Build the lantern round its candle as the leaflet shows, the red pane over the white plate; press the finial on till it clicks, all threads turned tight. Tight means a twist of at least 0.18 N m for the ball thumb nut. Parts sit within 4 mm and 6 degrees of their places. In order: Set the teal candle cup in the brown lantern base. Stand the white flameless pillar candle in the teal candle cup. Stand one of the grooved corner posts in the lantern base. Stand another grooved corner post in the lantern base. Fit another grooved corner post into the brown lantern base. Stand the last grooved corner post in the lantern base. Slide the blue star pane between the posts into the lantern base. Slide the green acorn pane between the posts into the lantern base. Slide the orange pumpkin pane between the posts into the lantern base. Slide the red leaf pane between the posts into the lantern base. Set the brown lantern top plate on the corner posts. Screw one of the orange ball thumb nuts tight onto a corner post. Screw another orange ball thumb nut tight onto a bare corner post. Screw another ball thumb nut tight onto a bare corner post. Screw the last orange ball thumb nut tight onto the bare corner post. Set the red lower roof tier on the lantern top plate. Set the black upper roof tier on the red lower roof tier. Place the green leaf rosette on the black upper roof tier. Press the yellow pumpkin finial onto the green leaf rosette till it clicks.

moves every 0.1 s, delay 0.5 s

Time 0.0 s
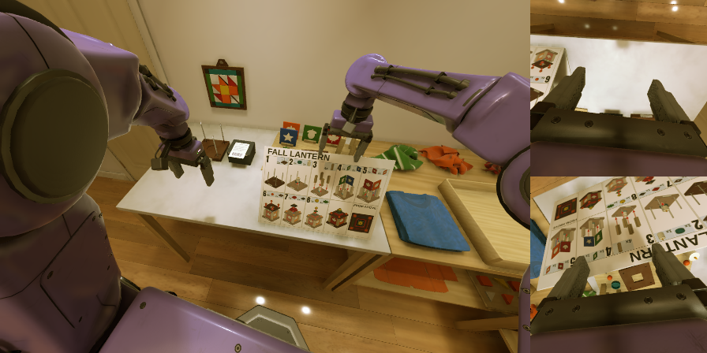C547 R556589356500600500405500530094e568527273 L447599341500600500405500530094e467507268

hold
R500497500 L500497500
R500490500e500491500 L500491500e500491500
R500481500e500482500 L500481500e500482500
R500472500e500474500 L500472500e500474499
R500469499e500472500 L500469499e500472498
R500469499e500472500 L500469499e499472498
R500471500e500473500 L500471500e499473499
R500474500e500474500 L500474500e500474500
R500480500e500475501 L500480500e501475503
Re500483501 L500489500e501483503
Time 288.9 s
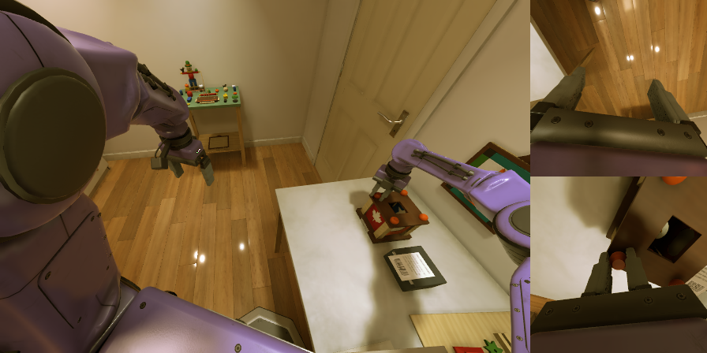C547 R610642356500600500563500422024e600560278 L447598341500600500405500530094e467507268

R500500500500570500500
R500500500500571500500
R500500499500571500500
R500500499499570500500
R500500499499570500500
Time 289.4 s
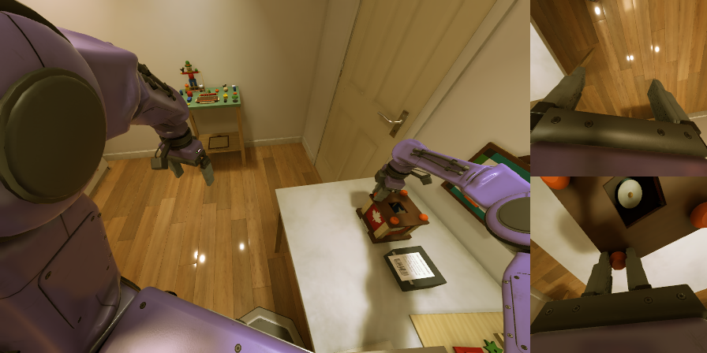C547 R610642356499600500465500406024e597557279 L447598341500600500405500530094e467507268

R500500499499570500500
R500500499500570500500
R500500499500570500500
R500500499500566500500
R500499499499547500500
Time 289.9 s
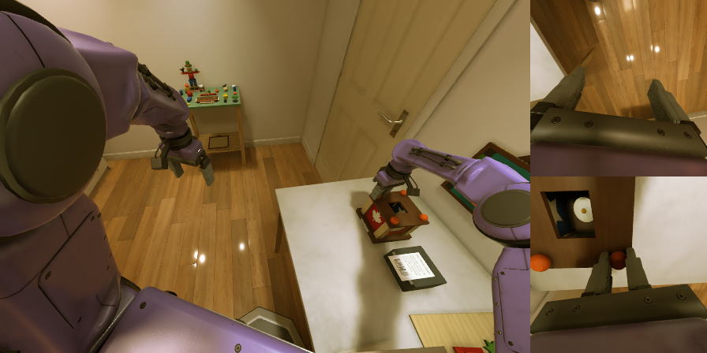C547 R610642356500600500401500483024e592554281 L447598341500600500405500530094e467507268

R499499500499525500500
hold
hold
hold
hold
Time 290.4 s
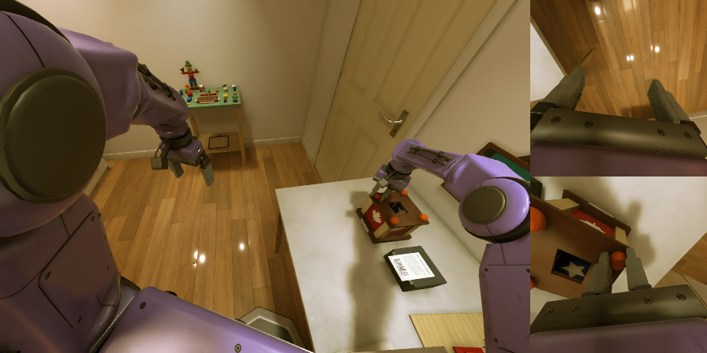C547 R611642356500600501434499575024e587553283 L447598341500600500405500530094e467507268

hold
R500499499500515499500
R500499499500529499500
R500499499500541499500
R499499500500541500500
R499499500500530500500
hold
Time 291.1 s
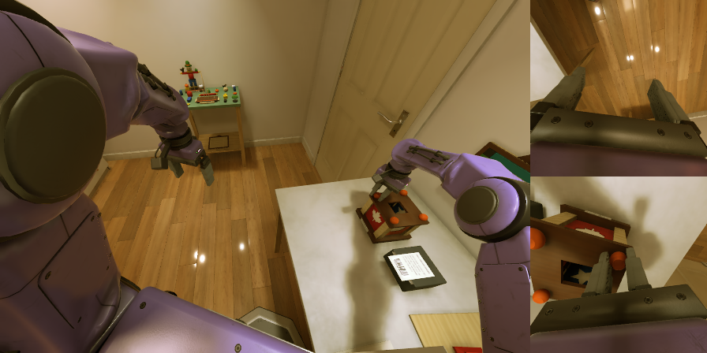C547 R610642356500600500444500583024e585553284 L447598341500600500405500530094e467507268

hold
hold
hold
R499499500500515500500
R499499500500529500500
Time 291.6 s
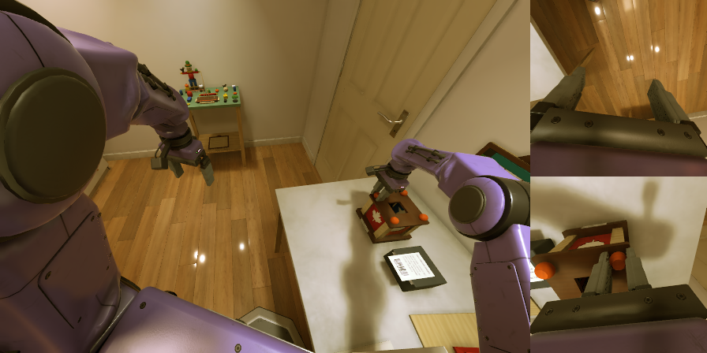C547 R610642356500600500490500599024e583553284 L447598341500600500405500530094e467507268

R499499500500541500500
R499499500500541500500
R499499500500530500500
hold
hold
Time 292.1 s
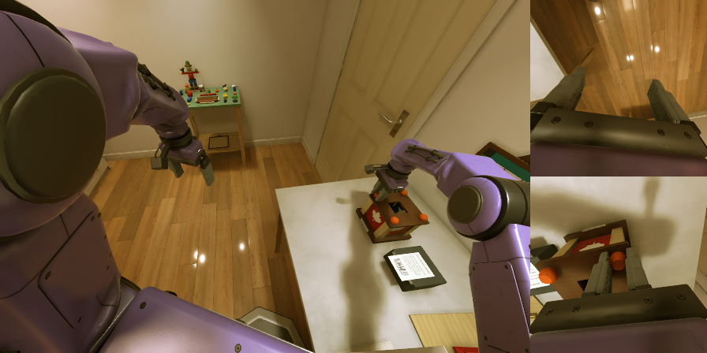C547 R610642356500600500497500600024e582553285 L447598341500600500405500530094e467507268

hold
hold
hold
hold
R500499499
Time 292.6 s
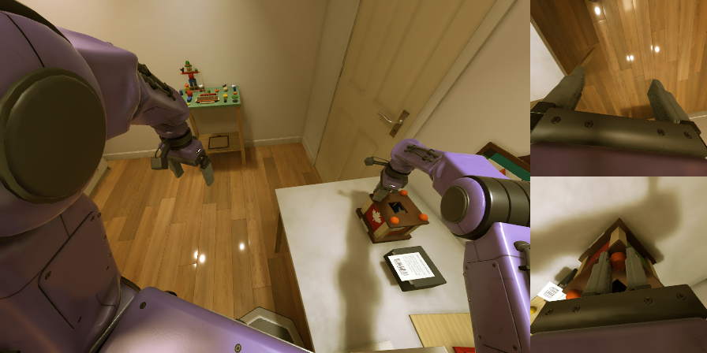C547 R610642356500600500544500590024e580553285 L447598341500600500405500530094e467507268

R500498499
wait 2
R500498499500515500500
R500498499500530500500
R500498499500541500500
R500498499500541500500
R500498499500529499500
R500498499500515499500
hold
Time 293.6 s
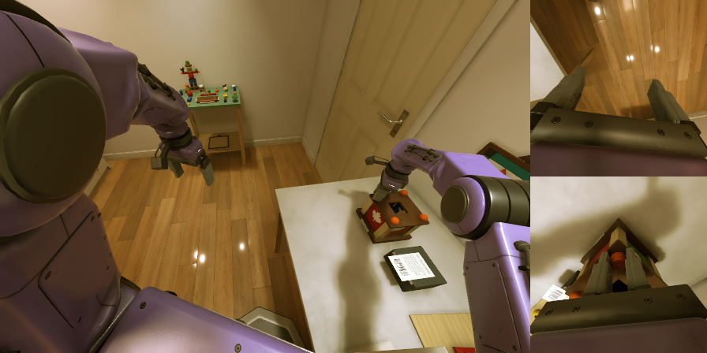C547 R610642356500600500553500585024e580553285 L447598341500600500405500530094e467507268

R500499499500501500500
hold
hold
R500498499500478500513
R500498499500456500500
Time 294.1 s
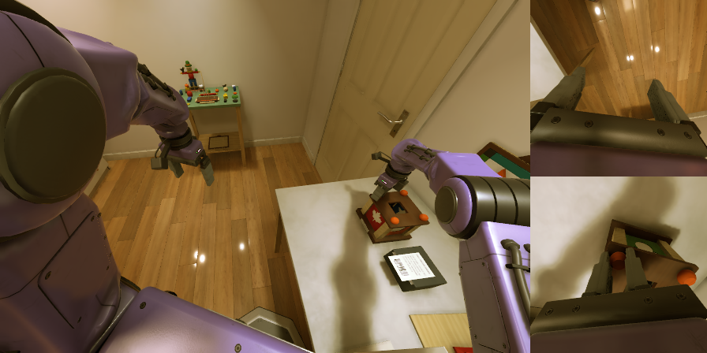C547 R610642356500600500584500555023e578553286 L447598341500600500405500530094e467507267

R499499500500440500500
R500500500500436500500
R500500500500434500500
R500500500500434500500
R499500500500434500500
R499500500500438500500
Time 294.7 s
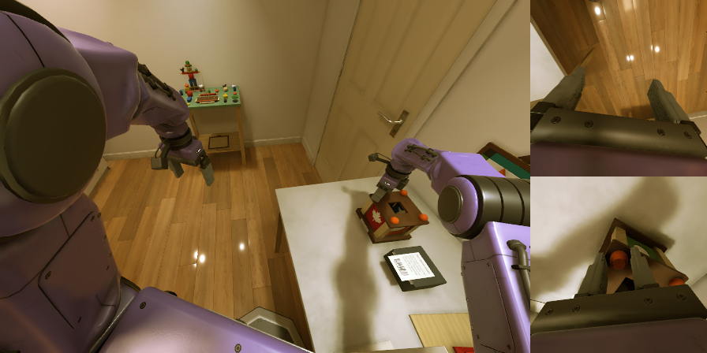C547 R610642356500600500564500577036e579553286 L447598341500600500405500530094e467507268

R500500500500456500500
R500500500500476500500
R500500500
hold
hold
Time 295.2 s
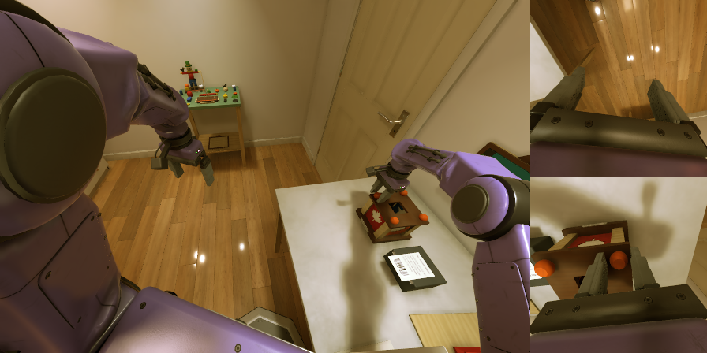C547 R610642356500600500473500596036e583552284 L447598341500600500405500530094e467507268

hold
hold
hold
R500501500
hold
hold
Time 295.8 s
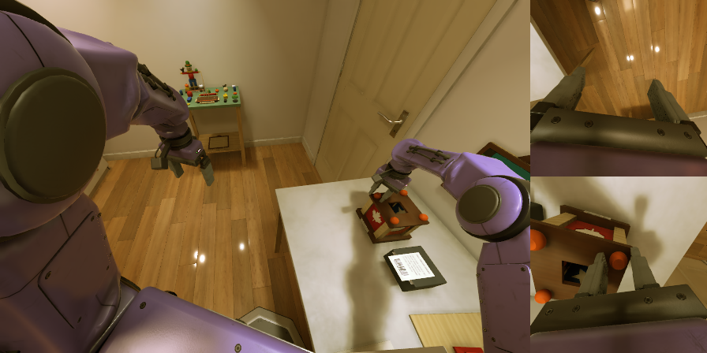C547 R610642356500600501446500584036e585552283 L447598341500600500405500530094e467507268

hold
R500500500500502500477
R500500500500504500500
R500500500500507500500
R500500500500509500500
R500500500500507500500
hold
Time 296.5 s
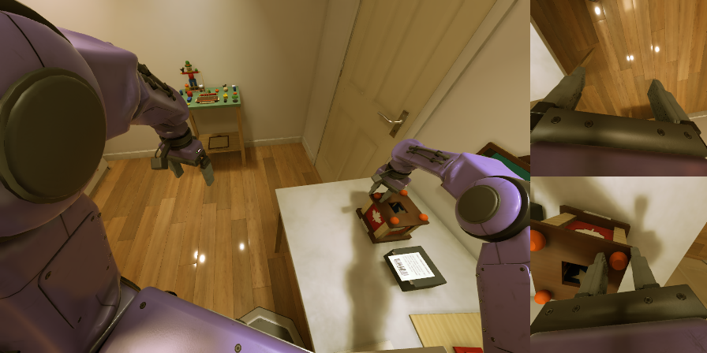C547 R610642356500600501446500584032e585553284 L447598341500600500405500530094e467507268

hold
hold
R500500500500515500500
R500500500500530500500
R500500500500541500500
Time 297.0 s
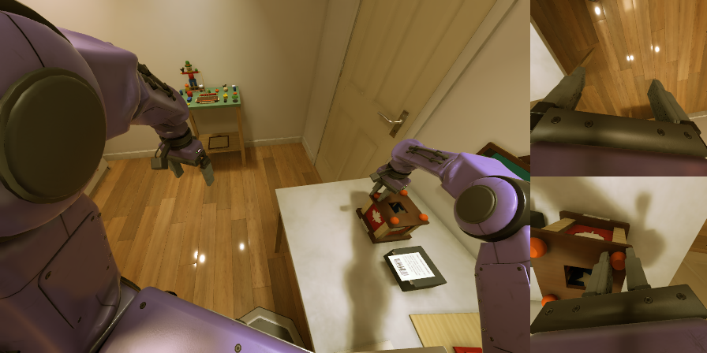C547 R610642356500600500454500589023e585553284 L447598341500600500405500530094e467507268

R500500500500542500500
R500500500500530500500
hold
hold
hold
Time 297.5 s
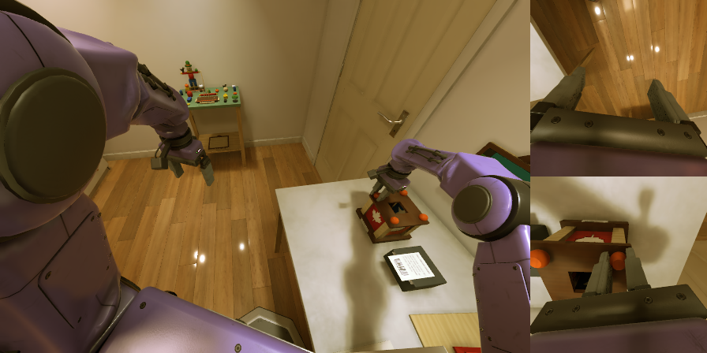C547 R610642356500600500473500596023e584553284 L447598341500600500405500530094e467507268

hold
R501500500500516500500
R501500500500530500500
R501500499500542500500
R500500500500542500500
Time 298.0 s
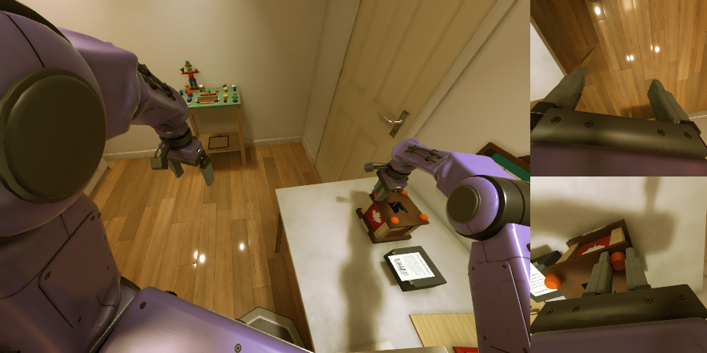C547 R610642356500600500505500600023e582553285 L447598341500600500405500530094e467507268

R499500500500531500500
hold
hold
hold
hold
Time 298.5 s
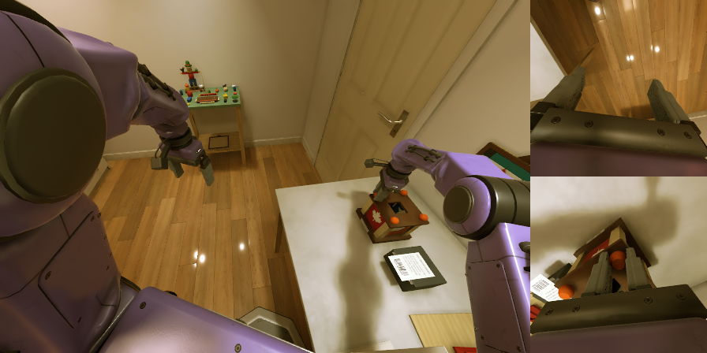C547 R611642356500600500537500593025e581553285 L447598341500600500405500530094e467507268

R500500500500500500540
R500500500500500500540
R500500500500500500540
R500500500500500500531
hold
hold
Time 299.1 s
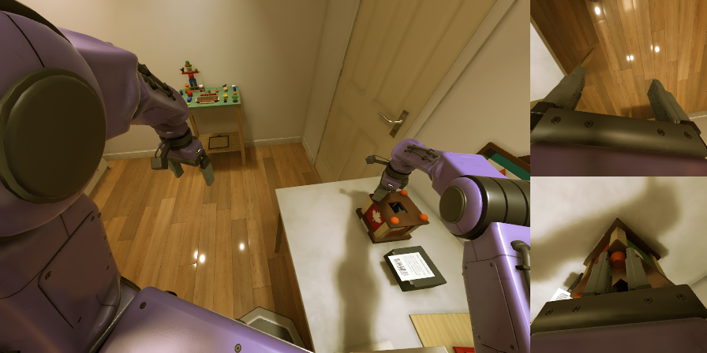C547 R610642356500600500555500583025e580553286 L447598341500600500405500530094e467507268

hold
hold
R502487493
R504475485500498500500
R510469465500496500500e503452478
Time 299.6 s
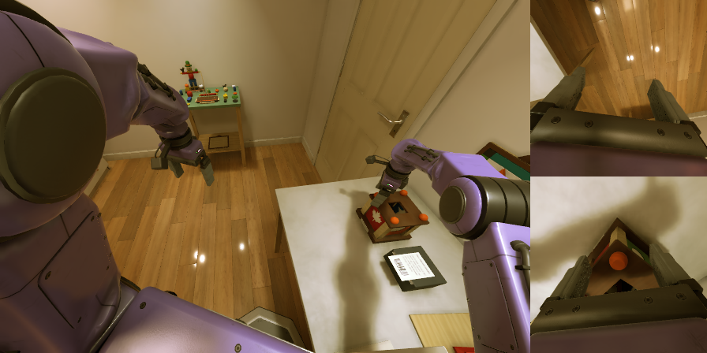C547 R610642356500600500555500583088e580553286 L447598341500600500405500530094e467507268

R514475446500493500500
R518484431500492500500
R519493425499491500500
R520501423499490501500
R519507423499490501500
R519513424499490501500
R518518425499491500500
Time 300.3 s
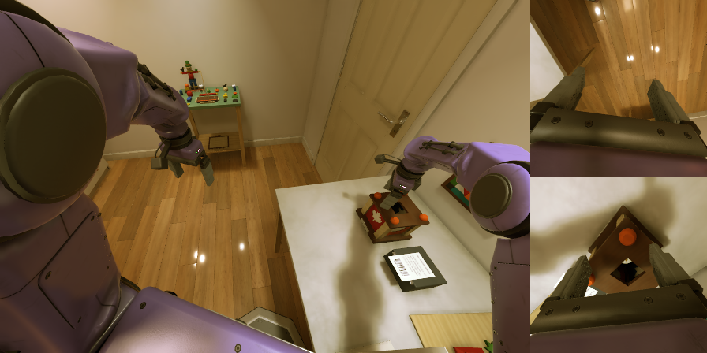C547 R613634347501600501552499585088e580540279 L447598341500600500405500530094e467507267

R519522425499491500500
R519524426499491500500
R519525427499491500500
R518525428499491500500
R518525428499491500500
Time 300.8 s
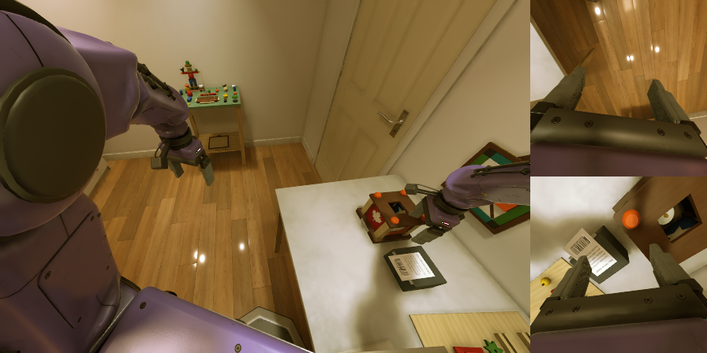C547 R622634315500600501539499592088e586523263 L447598341500600500405500530094e467507268

R518525428499491500500
R518526428499491500500
R518526429500491500500e531511461
R518525431500490499500e529513460
R516522436499490499500e525513461
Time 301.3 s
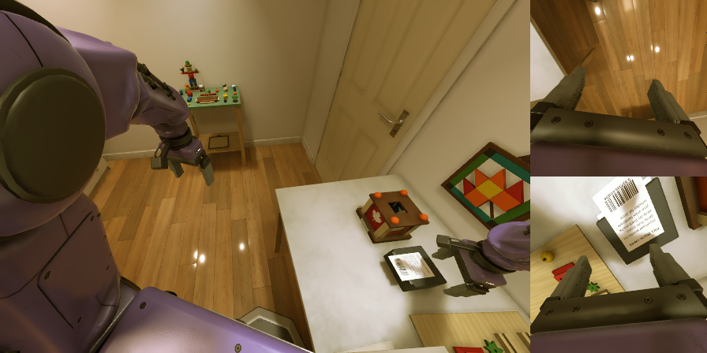C547 R629643287500600501528499596088e596519250 L447598341500600500405500530094e467507268

R513517449499493499500e518511471
R509512464
R506506481
R503503492
hold
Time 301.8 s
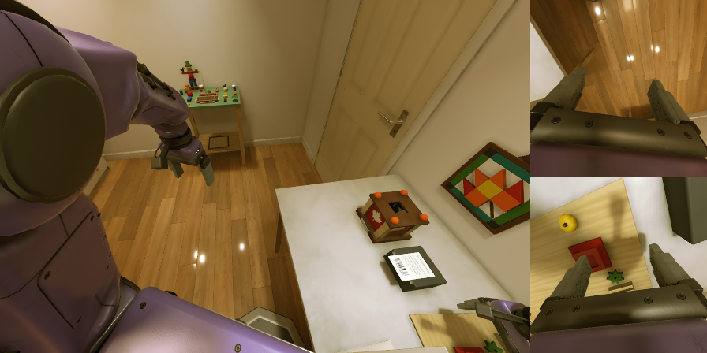C547 R638655253500600501513499599088e609523234 L447598341500600500405500530094e467507268

hold
hold
R500509500500498500500
R500519500500496500500
R500528500
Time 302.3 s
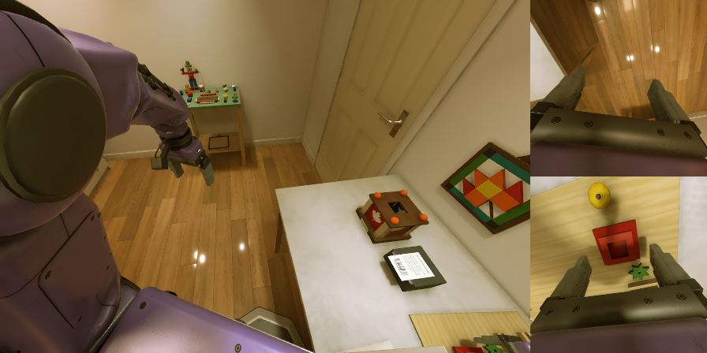C547 R642660239500600500507500600088e614527225 L447598341500600500405500530094e467507268

R500530500
R500526500
R499519499
R499511499500500500500
hold
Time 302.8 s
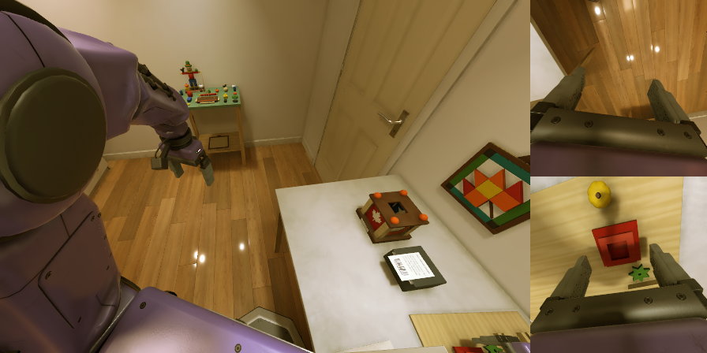C547 R642663239500600500505500600088e616529226 L447598341500600500405500530094e467507268

hold
hold
R500500500500500500476
hold
R500499500
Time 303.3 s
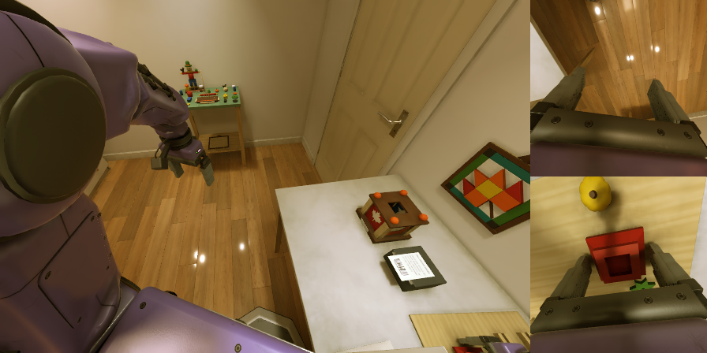C547 R642673238500600500503500600088e621537229 L447598341500600500405500530094e467507268

hold
R500497500
R500487501
R499474504
R497463521
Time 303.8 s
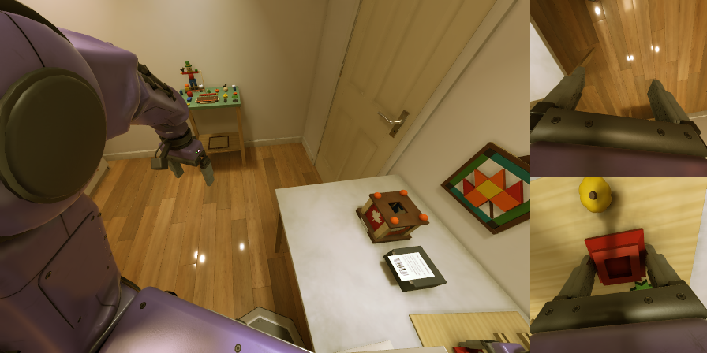C547 R642673238500600500503500600073e622537229 L447598341500600500405500530094e467507268

R494458540500499500500
R491459557500498500500
R490461565
R489464568500498501500
R489466570500498501500e476487523
R488468571
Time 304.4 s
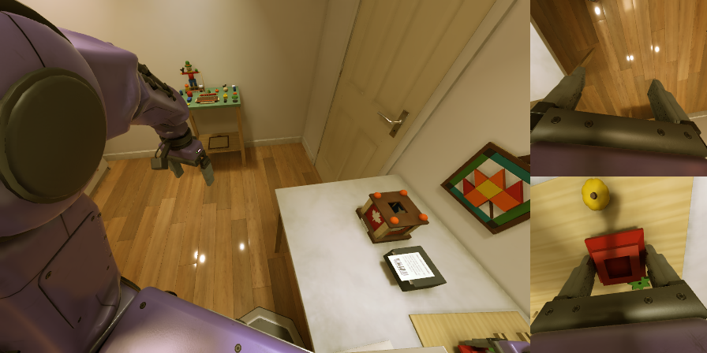C547 R641666240500600500503500600073e618531229 L447598341500600500405500530094e467507268

R488470572501498500500
R488471573501498500500
R488473574501498500500
R489473574501498500500
R489473573501498500500
